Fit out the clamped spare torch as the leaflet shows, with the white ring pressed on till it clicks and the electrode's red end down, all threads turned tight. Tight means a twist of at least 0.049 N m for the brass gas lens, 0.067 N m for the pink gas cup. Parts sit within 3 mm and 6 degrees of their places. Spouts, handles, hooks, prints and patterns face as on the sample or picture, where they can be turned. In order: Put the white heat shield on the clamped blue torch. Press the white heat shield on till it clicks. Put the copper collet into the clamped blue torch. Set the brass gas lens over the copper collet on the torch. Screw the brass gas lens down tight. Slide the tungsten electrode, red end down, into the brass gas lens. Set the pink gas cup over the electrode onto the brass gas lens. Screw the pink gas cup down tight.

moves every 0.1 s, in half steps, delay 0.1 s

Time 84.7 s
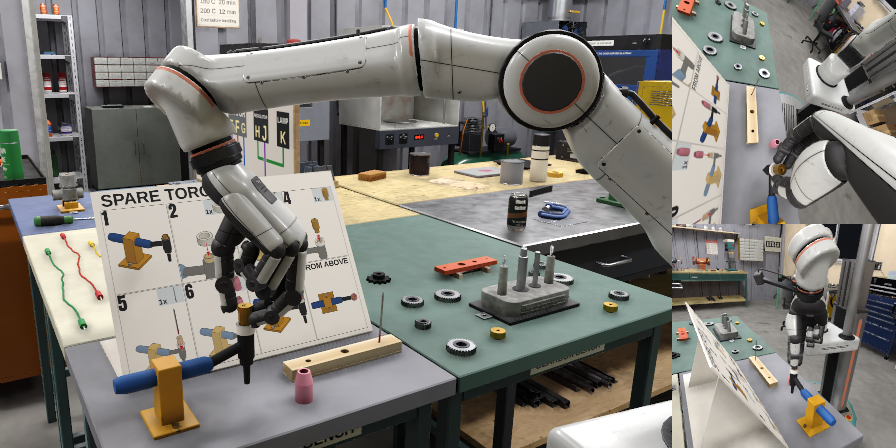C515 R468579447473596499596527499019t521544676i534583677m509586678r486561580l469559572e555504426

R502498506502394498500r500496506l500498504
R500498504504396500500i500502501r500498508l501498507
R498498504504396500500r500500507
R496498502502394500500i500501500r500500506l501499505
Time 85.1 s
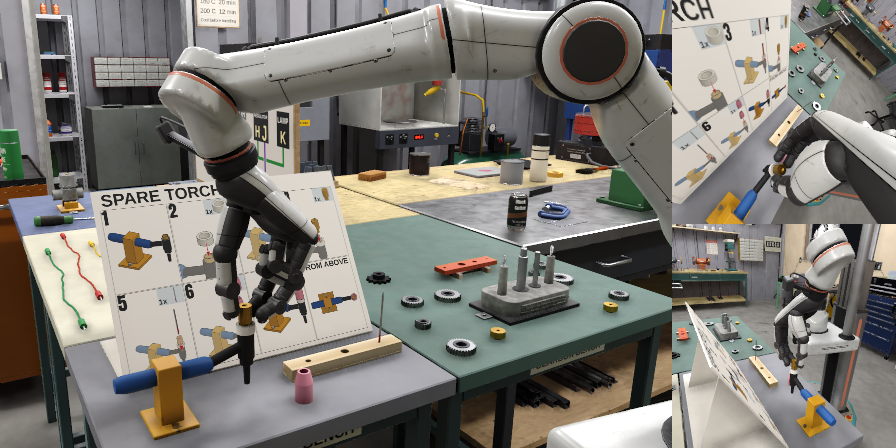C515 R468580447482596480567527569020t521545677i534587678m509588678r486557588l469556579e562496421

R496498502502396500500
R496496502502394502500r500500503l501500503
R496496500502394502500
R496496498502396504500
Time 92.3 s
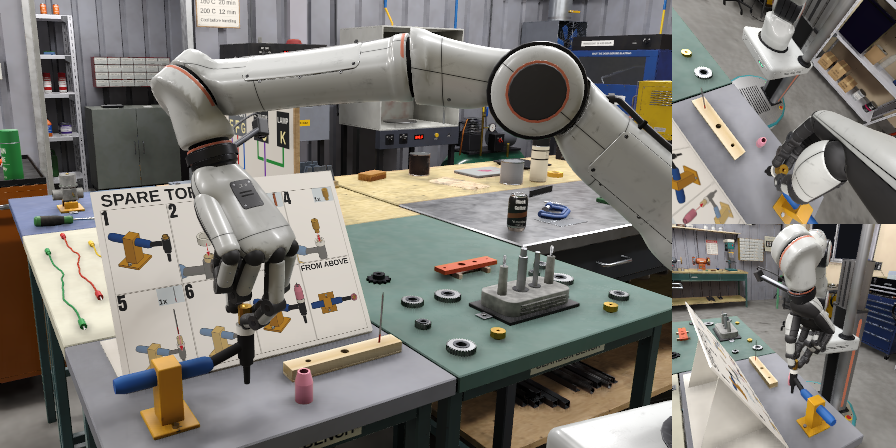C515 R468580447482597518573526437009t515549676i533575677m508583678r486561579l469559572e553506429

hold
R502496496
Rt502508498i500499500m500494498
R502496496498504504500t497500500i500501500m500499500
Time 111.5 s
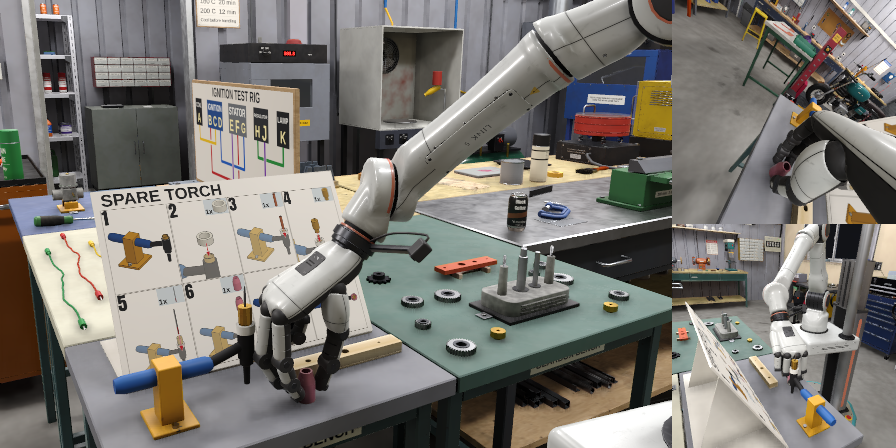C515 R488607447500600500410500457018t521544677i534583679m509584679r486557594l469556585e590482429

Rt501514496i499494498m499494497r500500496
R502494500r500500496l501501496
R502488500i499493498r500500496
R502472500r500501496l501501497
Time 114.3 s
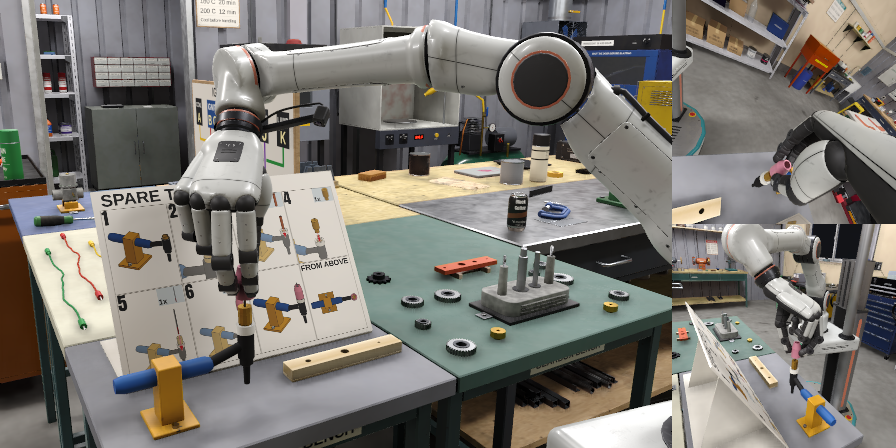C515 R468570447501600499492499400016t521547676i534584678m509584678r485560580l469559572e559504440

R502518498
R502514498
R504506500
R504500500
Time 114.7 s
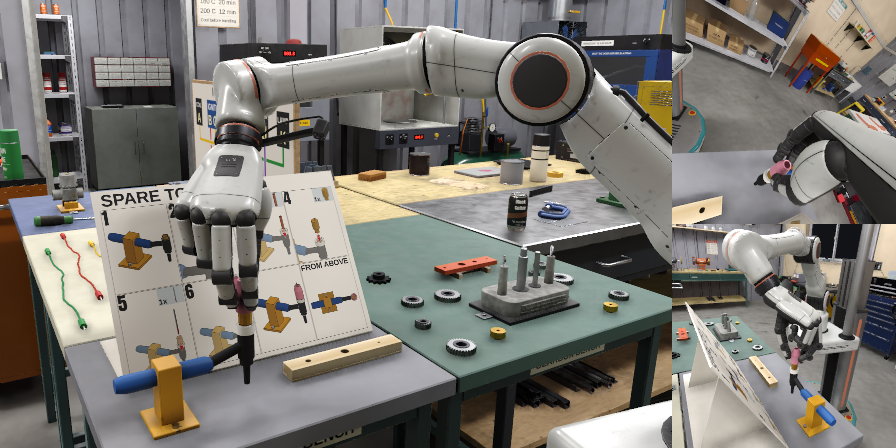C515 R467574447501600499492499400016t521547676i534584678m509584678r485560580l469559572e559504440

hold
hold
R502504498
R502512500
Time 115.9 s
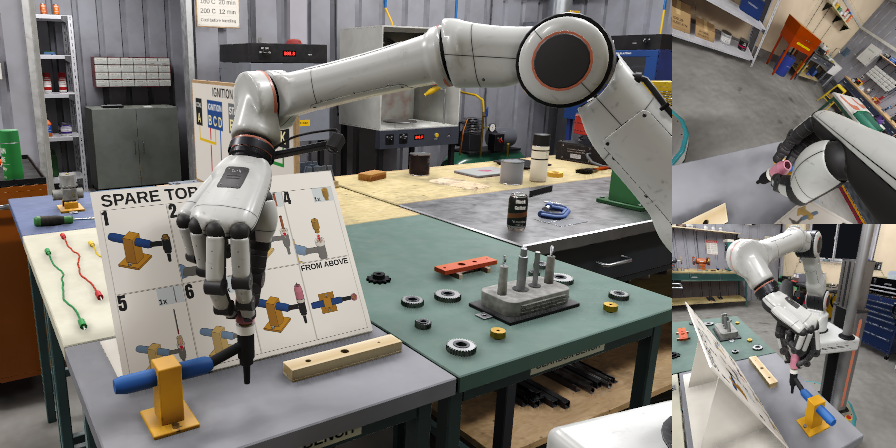C515 R467578447501600499467499406016t521547676i534584678m509584678r485560580l469559572e565498439

R506500500502584502500
R506500500500582502500
R506500498502580504500
R506500498502572504500i498493498r500501499
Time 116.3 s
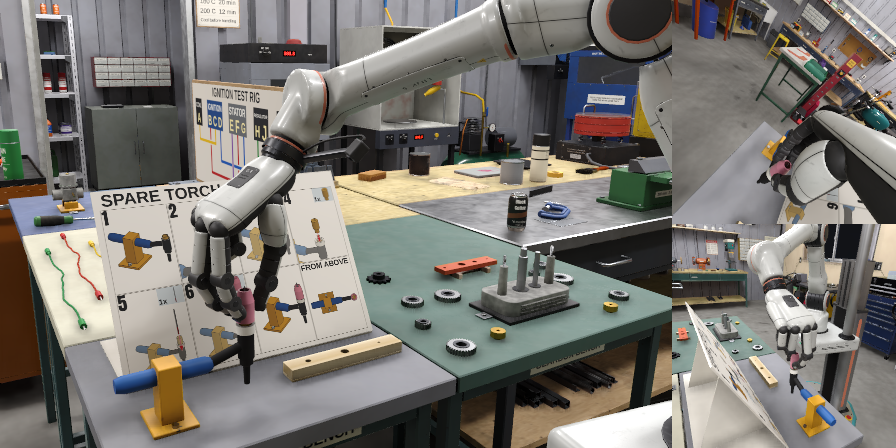C515 R468578447501600499418500443016t521547676i534584678m509584678r485560580l469559572e581486431

R506500498502566502500
R504500498502558502500
R504500498502552502500
R504500498502546500500
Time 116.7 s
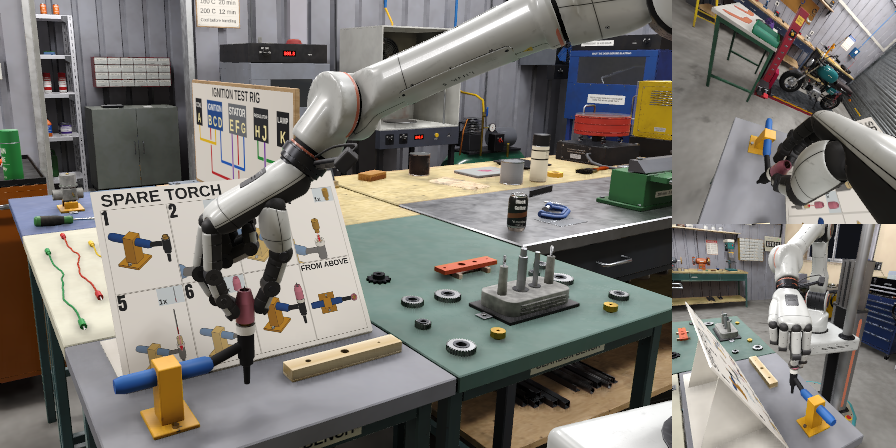C515 R468578447500600499401500488016t521547676i533584678m509585678r486561579l469559572e592481424

R504500498502542500500
R504500498502540500500
R504500498502540500500
R504500498502540500500
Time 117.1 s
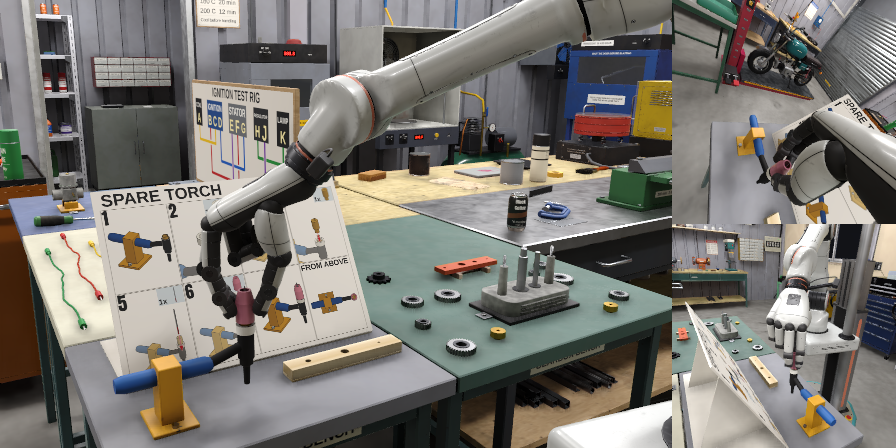C515 R468578447500600499402500520016t521547676i533584679m509585678r486561579l469559572e596479421

R504500498500542500500
R504500498500542498500
R502500496500544498500
R502500496502552498500t501511497i499491497
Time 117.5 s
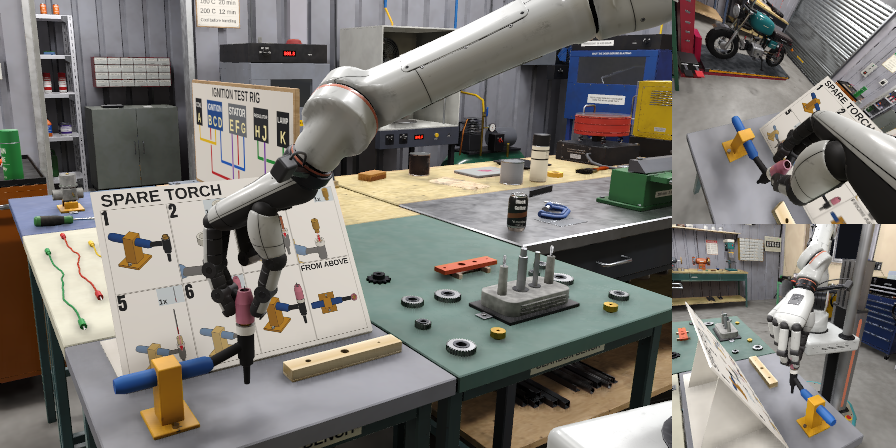C515 R468578447500600499413500549016t521547676i533584679m509585678r486561579l469559572e596479418

R502500498502562500500
R502500498500566500500
R502500498500576498500
R502500498500588496500
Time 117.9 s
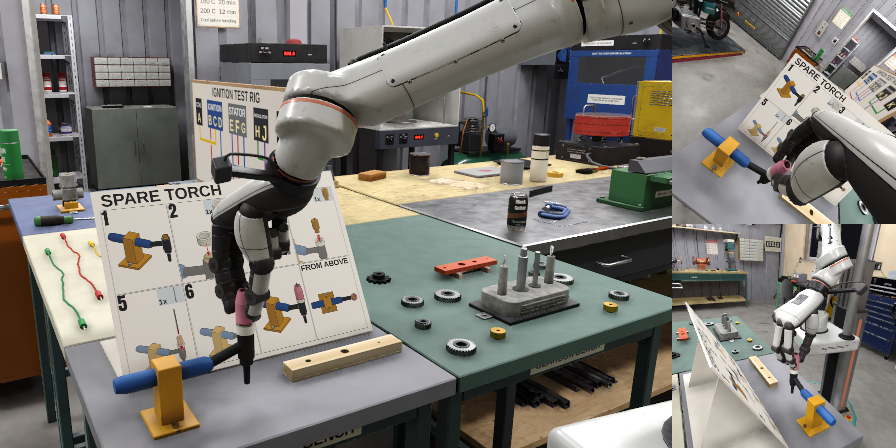C515 R468578447499600499445500584016t521547676i534584678m509585678r486561579l469559572e591480416

R502500498500586498500
R502500498500572498500
R502500498500548498500
R502500498500522498500
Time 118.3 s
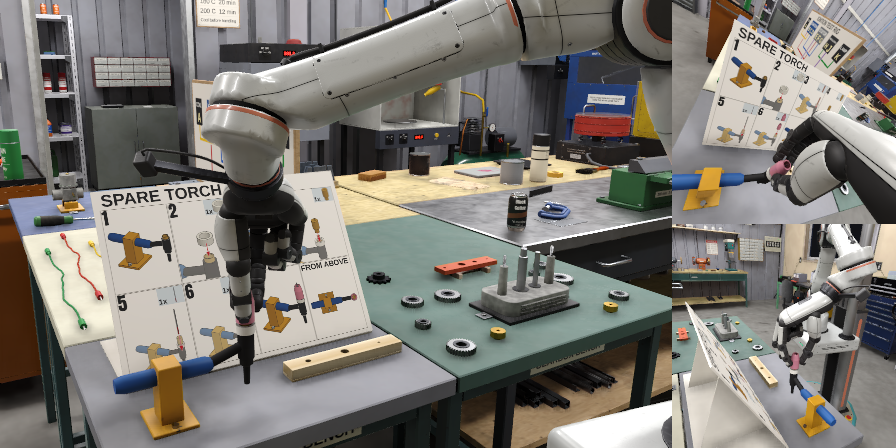C515 R468578447499600499501501600016t521547676i534584678m509584678r486561579l469559572e576487414

hold
R502500498500500498500
hold
Ri498492497
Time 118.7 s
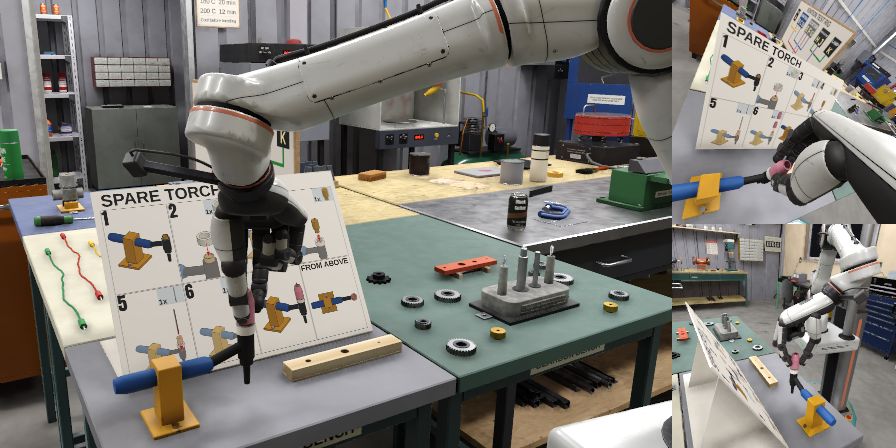C515 R468578447500600500506500600016t521547676i534584678m509584678r486561579l469559572e572489414

R502500498500498500500t501505499i499496499m500497499
R502500498498496500500t500499500i500501500m500501500
R504498498498494500500
R504500500498490500500t500498500i500501500m500501500
R502500500496476500500t500498500i500502500m500502500
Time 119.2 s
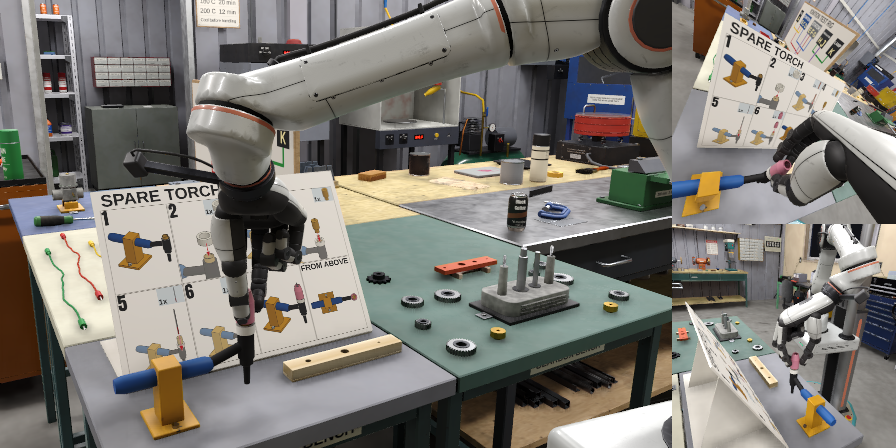C515 R468578447500600499503501600019t521545676i534586679m509586678r486561579l469559572e573488414

R502498502492454499500t500497500i500503500m500503500
R502496502490436499500t500495500i499508499m500508499r500497504l500499502
R502496502488424497500t500497500i499506499m500506499r500497509l501497507
R500496502488422497500i500503500m500503500r500497509l501498505
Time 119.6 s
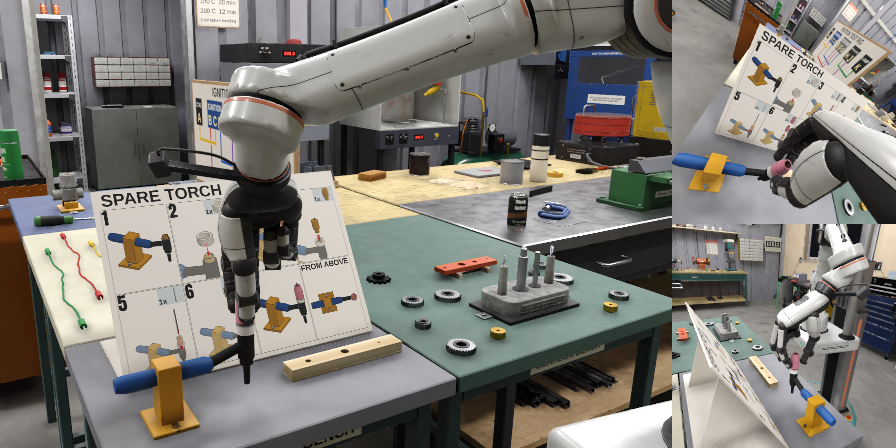C515 R468579447503600495472506596026t521542676i534590678m509590678r486560580l469559573e581484416

R498494504490428497500r500499504l502497505
R498494504492436497500i500499500r500500503l501498504
R498496504492440495500r500500503l501498504
R498496502492442493500r500500503
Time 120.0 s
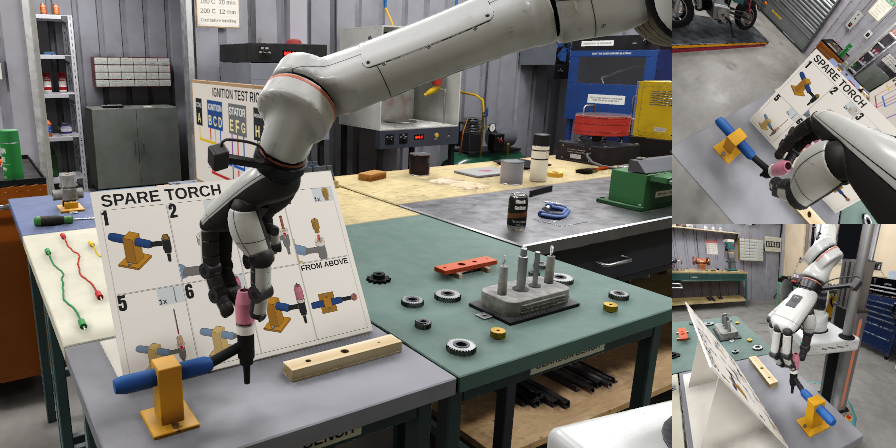C515 R468579447512599491426515566031t521540676i534593678m509593678r486557589l470555580e587482419

R498496500494440494500r500500503l500500502
R498496500496440494500r500500503l500501502
R500496500497438492500
R500498498498434494500
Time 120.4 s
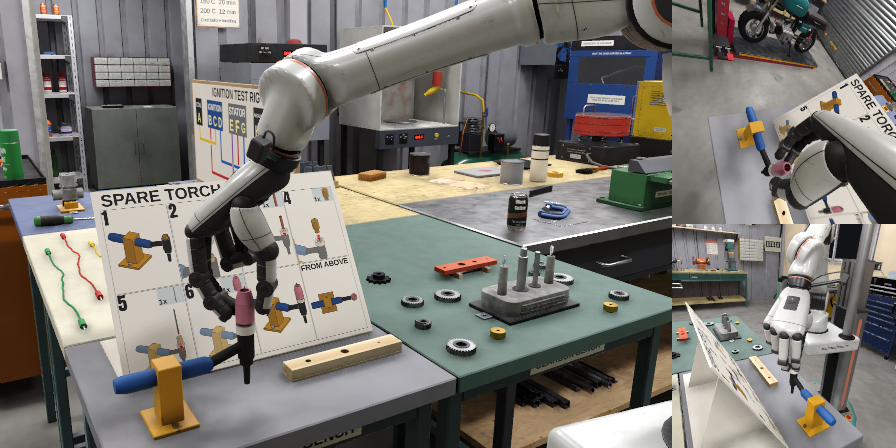C515 R467578447522597495406522526031t521540676i534592678m509593678r486557593l470554584e584483423

R500498496498432498500
R502498496498430498500
R504498496498426500500
R504498496498424500500
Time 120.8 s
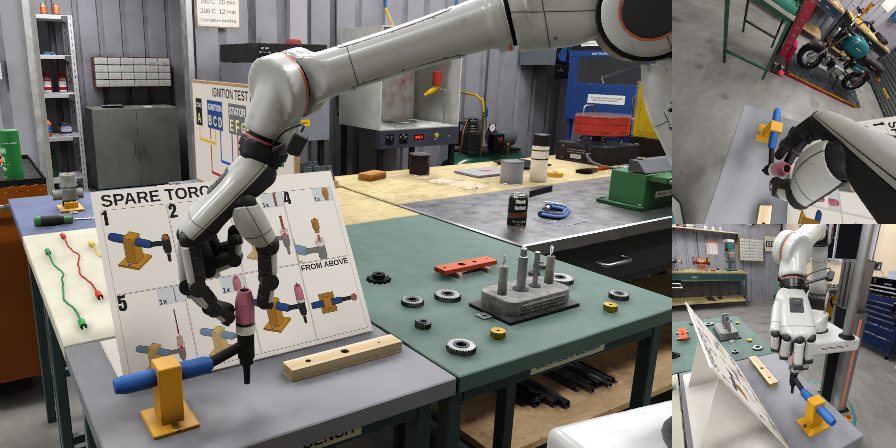C515 R467578447525596507407526476031t521540676i534592678m509593678r486557594l470555584e578486426

R504498496500422500500
R506498496500418500500
R506498496498416498500
R506498498498416498500
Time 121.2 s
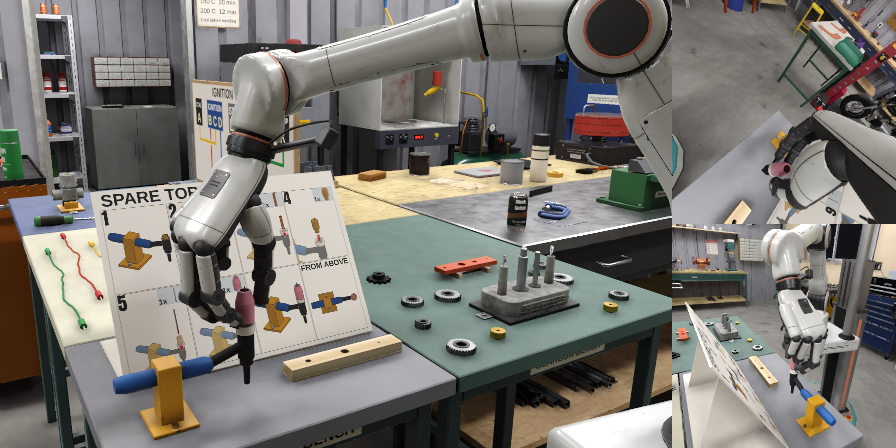C515 R467578447516597521437526427031t521540676i534592678m509593678r486557594l470555584e572491429

R506498498500414498500
R508498499500414496500
R508498499500420496500
R506500500500432496500
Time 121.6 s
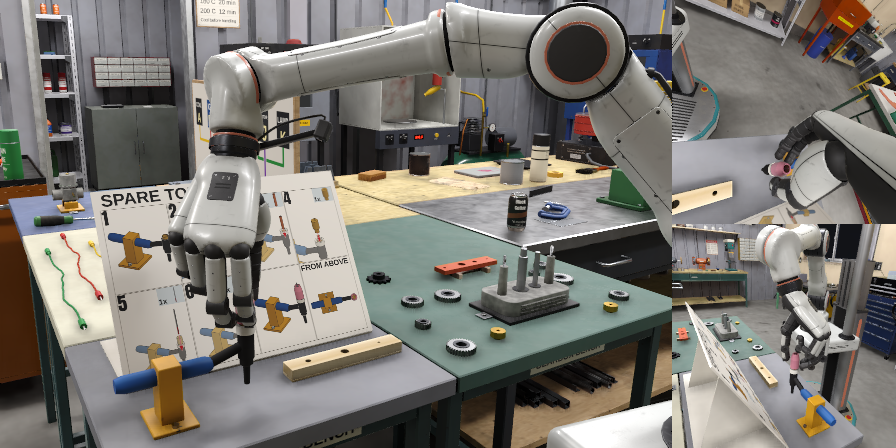C515 R468578447500597526495526404031t521540676i534592678m509593678r486557594l470555584e563498432

R506498500500454496500
R504498498500480496500
R502498498500496498500
hold
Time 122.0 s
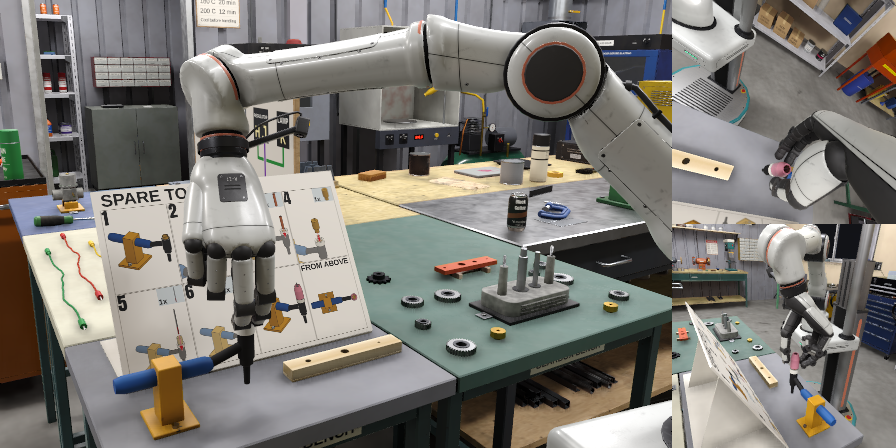C515 R468578447491597524529526408031t521540676i534592678m509593678r486557594l470555584e558502432

hold
R504496500500502500500t500504500i500496500m500495500
R504496500500504500500
R502498500500506500500t500504500i500496500m500495500
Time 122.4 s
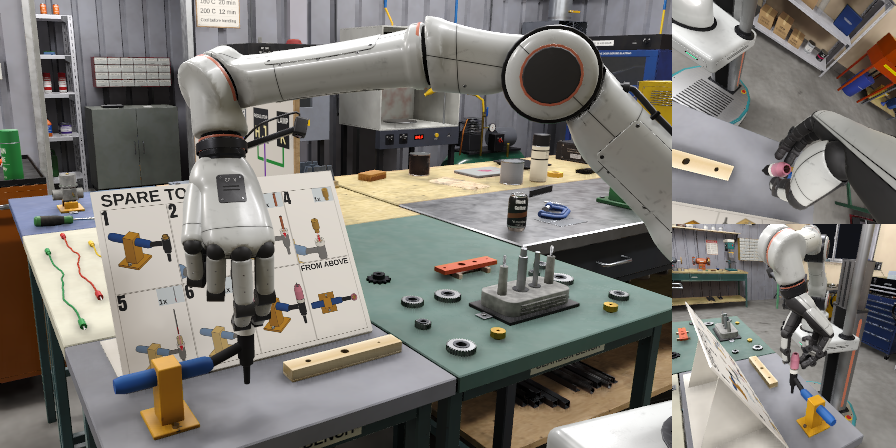C515 R468578447492597524529526408029t521541676i534592678m509592678r486557594l470555584e558502432

R502500498500506500500t500504500i500496500m500495500
R502498498500506500500t500499500i500496500m500495500
R502498500500508500500i500495500m500500499
R500498500500528500500i500495500m500501499
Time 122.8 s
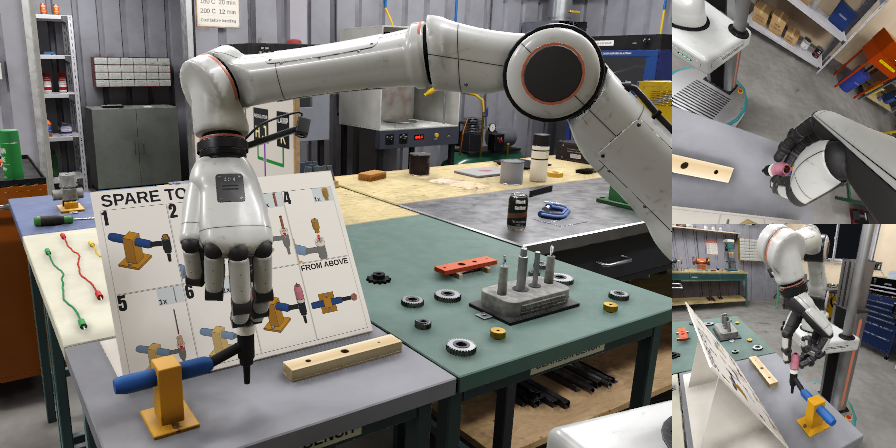C515 R468578446493597525525525407021t521543677i534586678m509586679r486557594l470555584e558502432

R500498500500552502500t501504499i500499499m500497499
R498498500500570502500t501509498i499498499m500494499r500501497l500501498
R496498502500584502500t501514497i499496498m500492498r500500496l501501496
R498498504500588502500t501514497i499494498m500492497r500500496
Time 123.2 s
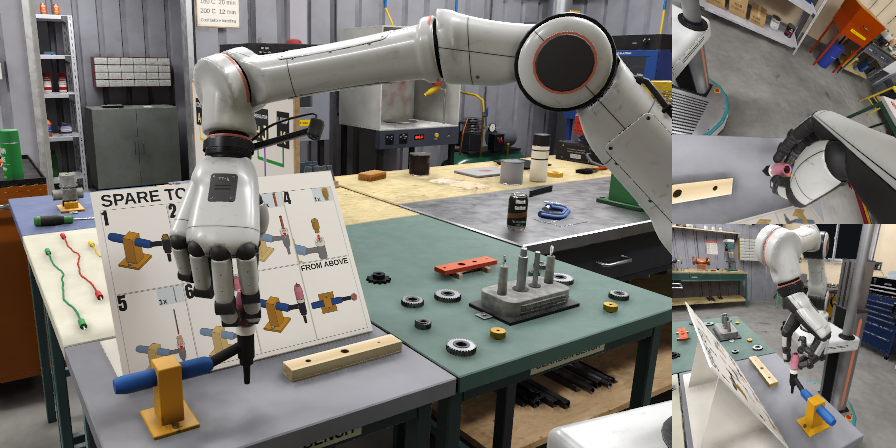C515 R468578446503597526491526404020t521544676i534584678m509586678r486557593l470555584e562498432

R498498504500588504500r500500496l501501496
R500498504502584504500m500491496r500500496l501501497
R500498504502584502500r500501496l501501497
R500498504502580502500r500501496l500501497
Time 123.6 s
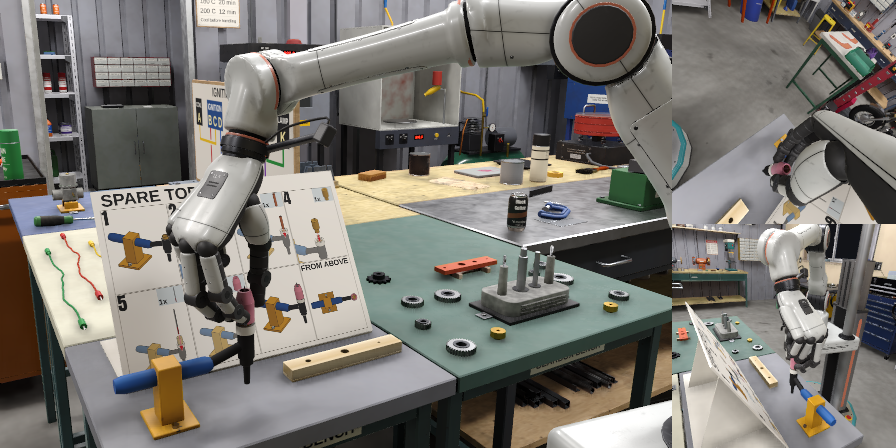C515 R467578447519597518433526430018t522546676i534584678m509587678r486557588l470557579e571491430

R502498504502578502500
R504496504502572502500r500501496l500501497
R504496504502570502500
R504498504502570502500m499490496r499501497l500501497
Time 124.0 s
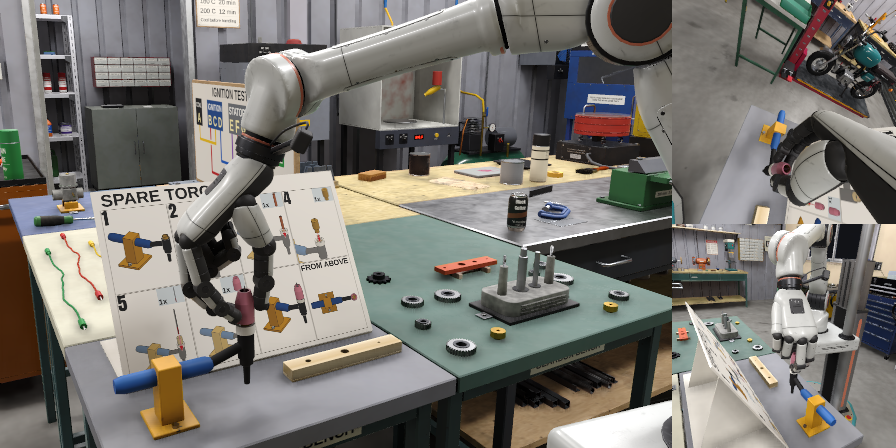C515 R467578447526596504406526479018t522546677i534584678m509587678r486558583l470558575e578486426

R504498504502568500500
R504496504502570500500r499502498
R506498504502570500500
R506498504502572500500
